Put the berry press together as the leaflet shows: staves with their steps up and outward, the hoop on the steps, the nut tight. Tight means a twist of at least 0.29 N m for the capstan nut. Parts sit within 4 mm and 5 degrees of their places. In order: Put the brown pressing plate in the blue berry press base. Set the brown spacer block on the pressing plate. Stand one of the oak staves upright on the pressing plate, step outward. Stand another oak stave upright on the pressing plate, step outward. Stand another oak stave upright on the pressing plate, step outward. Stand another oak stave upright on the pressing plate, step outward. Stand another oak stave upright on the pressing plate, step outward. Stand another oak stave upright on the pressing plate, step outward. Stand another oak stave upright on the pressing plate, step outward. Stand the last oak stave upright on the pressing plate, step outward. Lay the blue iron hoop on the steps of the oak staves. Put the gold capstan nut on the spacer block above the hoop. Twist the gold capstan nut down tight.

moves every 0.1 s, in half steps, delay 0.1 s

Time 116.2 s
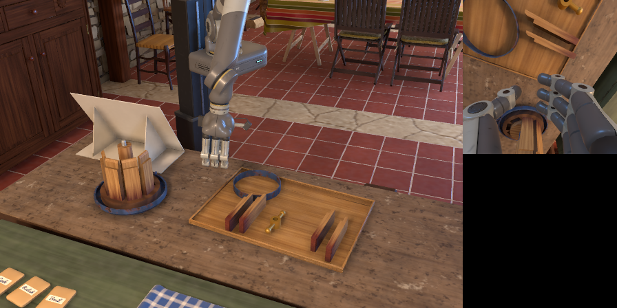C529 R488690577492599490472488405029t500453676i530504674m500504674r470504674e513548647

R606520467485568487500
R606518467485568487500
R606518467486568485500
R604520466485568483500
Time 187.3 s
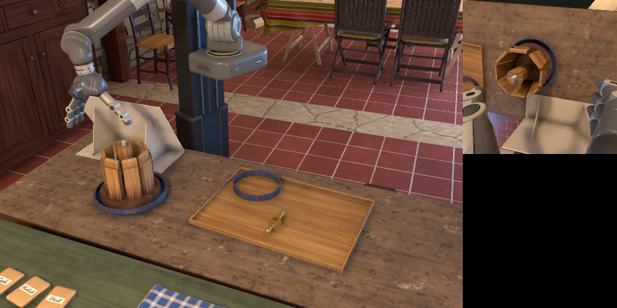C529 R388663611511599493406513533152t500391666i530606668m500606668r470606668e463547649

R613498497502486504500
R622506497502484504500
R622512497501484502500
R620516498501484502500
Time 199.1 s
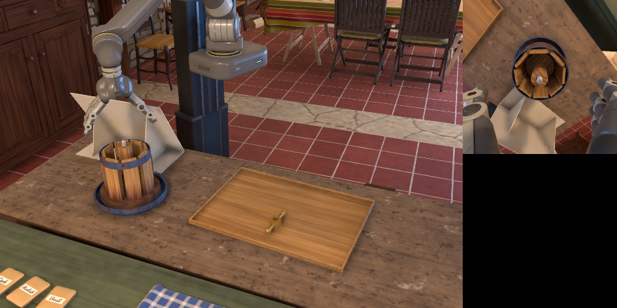C529 R403664604500600501404501472152t500396669i530614664m500601672r470615664e473543650

Ri500507495r500507496
Ri500506496r500505496
Ri500504497r500503498
hold
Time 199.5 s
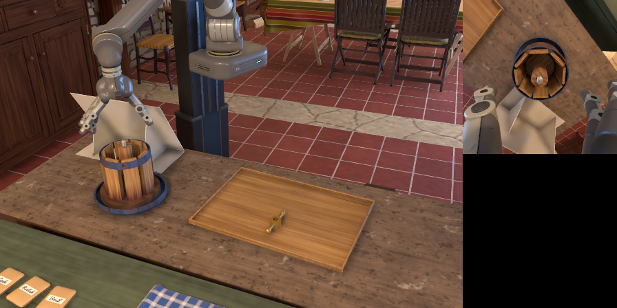C529 R403664604500600501404501472152t500406675i530624658m500591678r470621660e473543650

R504502498500498500500t500505500m500495500
R525508492498486501500t500512500m500487500
R550514484496470502500t500512500m500488500
R572520475495456503500t500511500m500488500
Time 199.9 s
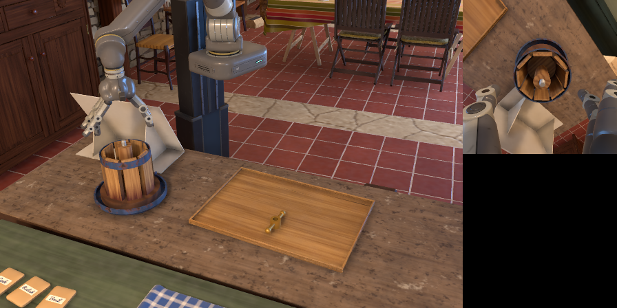C529 R408666602500600499408500461140t500417676i530621660m500580678r470623659e475542651

R590526470495446503500t500509500m500488500
R601530465495440503500t500507500m500488500
R608532461493436504500t500506500m500488500
R611532462493434504500t500506499m500488500
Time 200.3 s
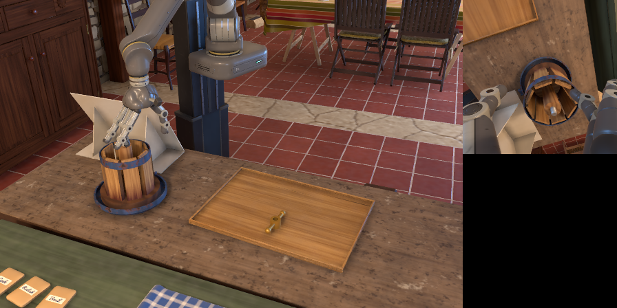C529 R430673595499600495434495425118t500425676i530621660m500566678r470623659e481539653

R612532464494434505500t500507499m500488500
R611532462493436508500t500508499m500488500
R610532461493436508500t500509500m500488500
R611532462495434507500t500509500m500488500
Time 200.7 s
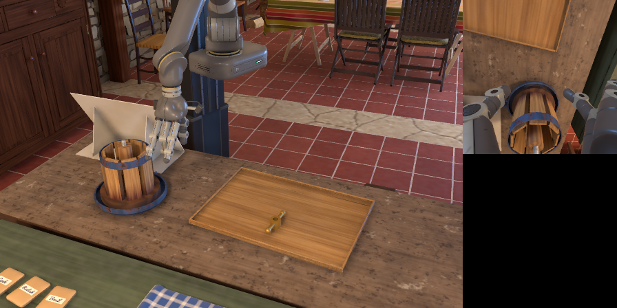C529 R455680587497599489480489403096t500433676i530621660m500552678r470623659e487538653

R609534463493434508500t500510500m500488500
R611534462494436510500t500510500m500489500
R611532462495436512500t500510500m500495500
R611532462493436513500t500510500m500495500
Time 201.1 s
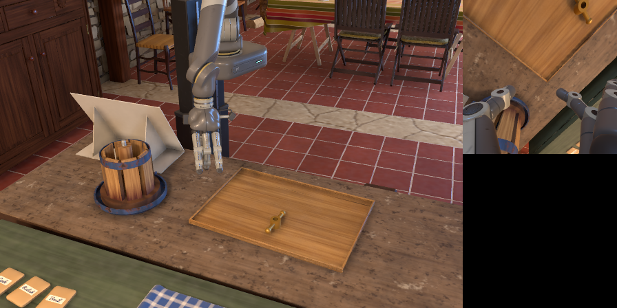C529 R476686579497599484525486404075t500442676i530621660m500541678r470623659e492541651

R609534463493436513500t500511500
R609534463496436513500t500512500
R611532462494436514500t500502500
R611534462494436514500t500505499i500502498m500490498r500500499
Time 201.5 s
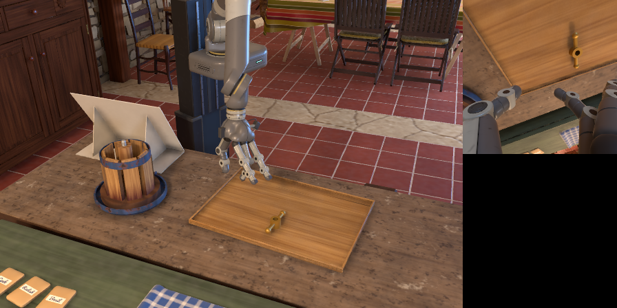C529 R504695570496597478573488433060t500455676i530621660m500538678r470623659e506549645

R607534464495438516500t500503500i500503497m500499500r500502498
R597538465495444516500t500505500m500501500
R582544468496452513500t500505500
R560552472496464511500i500505496r500505496
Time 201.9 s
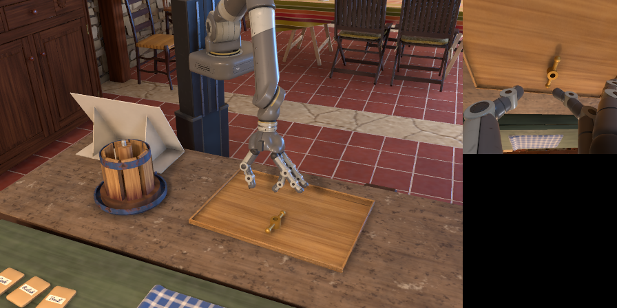C529 R523702563495596474594496467055t500458676i530621661m500536678r470621660e516556642

R538554474496476506500t500502500
R520550481496488502500r500503498
R504540489498496501500i500501499
R497522495
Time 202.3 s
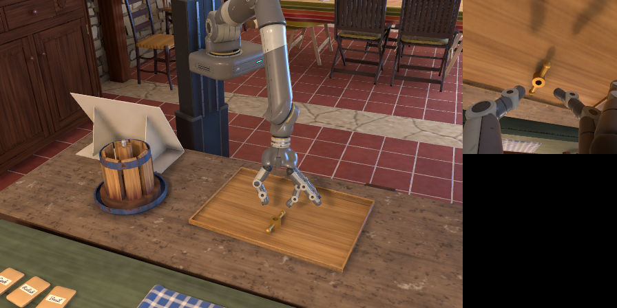C529 R531713558494596472598500482054t500460676i530625657m500537678r470626656e523567637

R497506499499500498500
hold
hold
R499510498t500504500m500497500r500501499
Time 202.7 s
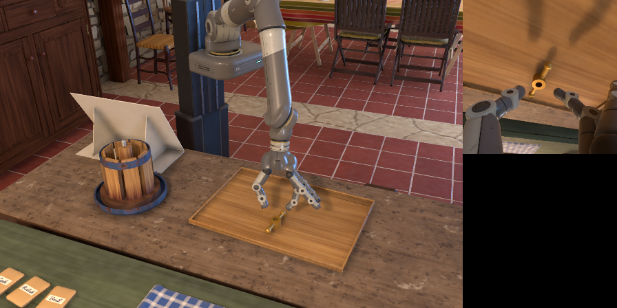C529 R530715558495596471598500483054t500460676i530625657m500537678r470624658e523570635

R497520495t500503500i500499501m500495500r500500499
R496530491t500510498i500496504m500485497r500498502
R496532488t500502500i500499500m500497500r500502498
R497534490t500509498i500498502m500488497r500501499
